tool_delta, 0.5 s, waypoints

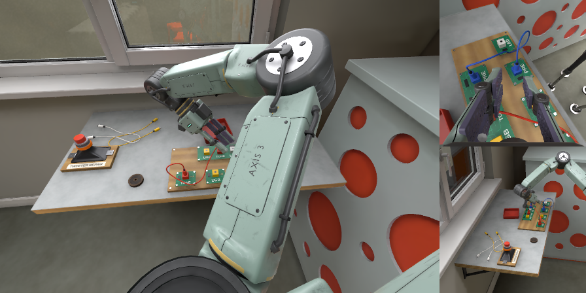R 15 406 407, 70 67 -25, -34 1 -94, 30. Camera 528, 0 72 70, 100 0 0

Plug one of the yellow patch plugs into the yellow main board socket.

R431477373536469468499
